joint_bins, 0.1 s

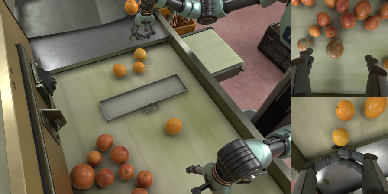R joints 38 37 79 30 -113 8, 561 -501 117, 10 -6 -99, 95 -29 11, 0, tips 0 -7 129, 12 5 131, -12 5 131. L joints 61 0 56 0 -108 90, 702 237 156, 16 0 -99, 0 -100 0, 126, tips 0 75 145, 12 -74 147, -12 -74 147. Torso joints 682. Camera 923 312 874, -24 -52 -82, -91 42 0

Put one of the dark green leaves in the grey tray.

129 128 125 127 129 127 0 128 129 128 128 127 128 128 127 128 128 128 128 128 128 128 255 128 128 128 128 128 128 128 128 128 128
